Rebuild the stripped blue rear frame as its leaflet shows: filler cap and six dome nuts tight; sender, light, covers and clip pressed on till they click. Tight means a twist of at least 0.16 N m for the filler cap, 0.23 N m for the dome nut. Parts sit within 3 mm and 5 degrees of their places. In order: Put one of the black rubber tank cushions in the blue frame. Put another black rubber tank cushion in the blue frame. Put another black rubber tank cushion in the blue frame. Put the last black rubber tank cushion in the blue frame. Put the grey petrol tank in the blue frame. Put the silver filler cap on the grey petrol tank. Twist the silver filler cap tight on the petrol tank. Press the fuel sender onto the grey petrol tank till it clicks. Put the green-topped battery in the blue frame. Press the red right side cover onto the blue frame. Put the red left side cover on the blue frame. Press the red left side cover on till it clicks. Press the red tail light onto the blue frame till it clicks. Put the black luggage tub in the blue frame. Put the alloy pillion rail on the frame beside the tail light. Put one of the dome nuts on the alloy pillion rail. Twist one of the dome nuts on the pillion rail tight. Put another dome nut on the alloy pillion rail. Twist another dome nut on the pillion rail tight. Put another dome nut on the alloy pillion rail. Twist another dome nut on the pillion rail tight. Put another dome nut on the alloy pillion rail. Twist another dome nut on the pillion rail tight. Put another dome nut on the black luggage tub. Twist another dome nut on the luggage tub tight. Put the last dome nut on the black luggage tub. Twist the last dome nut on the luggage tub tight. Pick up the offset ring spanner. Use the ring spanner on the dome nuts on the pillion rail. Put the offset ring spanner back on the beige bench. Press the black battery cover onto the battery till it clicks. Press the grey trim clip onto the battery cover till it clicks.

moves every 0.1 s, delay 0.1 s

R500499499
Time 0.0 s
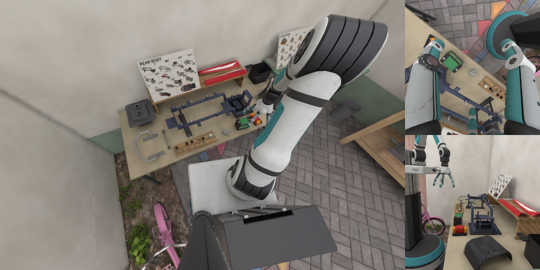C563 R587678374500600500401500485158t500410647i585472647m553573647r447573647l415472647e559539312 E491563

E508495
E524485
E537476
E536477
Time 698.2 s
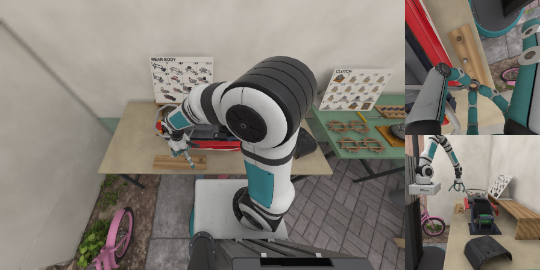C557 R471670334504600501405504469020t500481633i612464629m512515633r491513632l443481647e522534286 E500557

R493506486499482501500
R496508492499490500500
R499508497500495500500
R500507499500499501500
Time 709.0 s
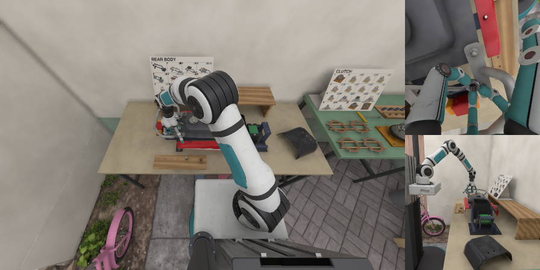C557 R454678376501600497405500470020t500481633i612464629m512515633r491513632l443481647e506556313 E500557

hold
R500499499
hold
R501498499
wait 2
R496498501500504500500
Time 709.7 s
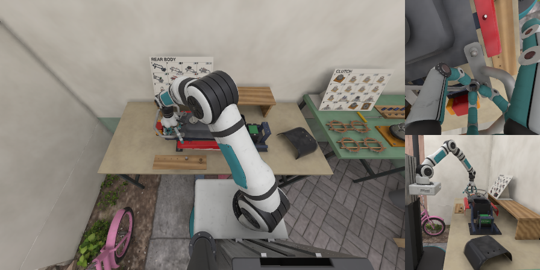C557 R454678376501600497404500471020t500481633i612464629m512515633r491513632l443481647e506556313 E500557

R490498503500507500500
R488498505499509501500
R489497505499510501500
R489497505500510501500
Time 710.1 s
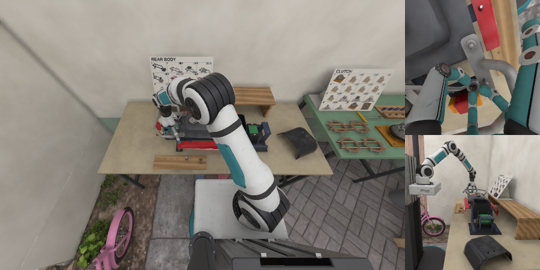C557 R450678377500600496402499479020t500481633i612464629m511515633r491513632l443481647e504558314 E500557

R489497506500509501500
R489497507499509501500
R490497507499509500500
R491497506500508500500
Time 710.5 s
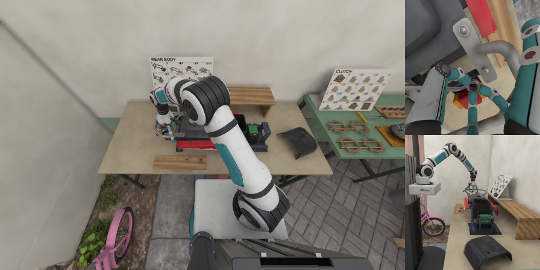C557 R445677380499600495400498493020t500481633i612464629m512515633r491513632l443481647e502561316 E500557

R492498504500507501500
R496499501500505501500
R499498499500501500500
R505499496500496500500
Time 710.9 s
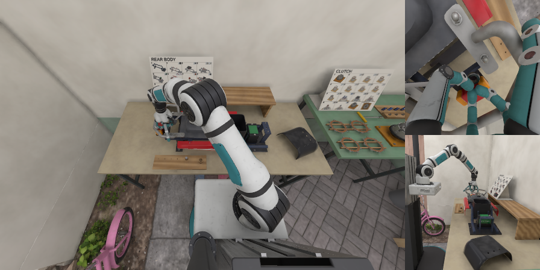C557 R442677382498600495400498503000t500493624i612464629m507506626r495505625l444481647e501564317 E500557

R509500493501493500500
R510500493501494500500
hold
hold
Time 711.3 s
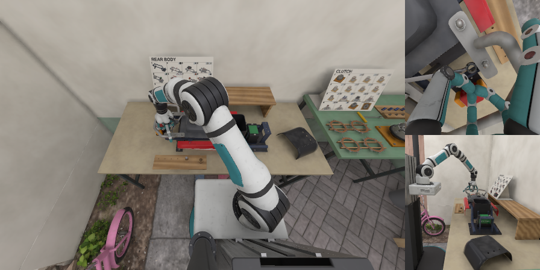C557 R444677380498600496400498496000t500493624i612464629m507506626r495505625l444481647e502561316 E500557

hold
R501492499
R502485499
R504481502501503500500
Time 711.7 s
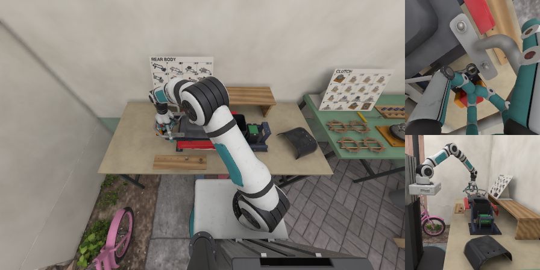C557 R445676380498600496400498496000t500493624i612464629m507506626r495505625l444481647e503560315 E500557

R507483505502506499500
R510487510503510498500
R513492514504513498500
R517497518505516498500
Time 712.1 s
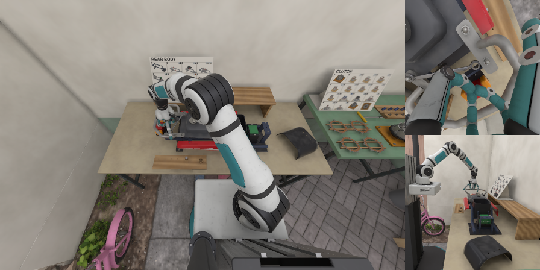C557 R447670383500600498400500504000t500493624i612464629m507506626r495505625l444481647e504558315 E500557

R518499520505518498500
R519500520506519498500
R518500519506518498500
R515500515505515498500
